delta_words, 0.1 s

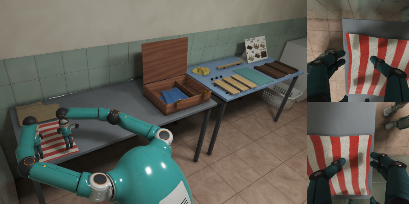R -463 1087 1094, 0 100 1, 54 0 -84, 59, tips 0 -39 146, 12 38 147, -12 38 147. L -606 1088 996, 0 100 -1, -55 1 84, 60, tips 0 39 146, 12 -38 147, -12 -38 146. Base. Camera 1153, 4 55 83, 100 -8 0

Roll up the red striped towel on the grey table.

R left 1 down 2 away 1 tipaway 0 open 1t500500500i500500500m500500500 L down 3 tipaway 0 open 1t500501500i500499500m500500500 B500500500
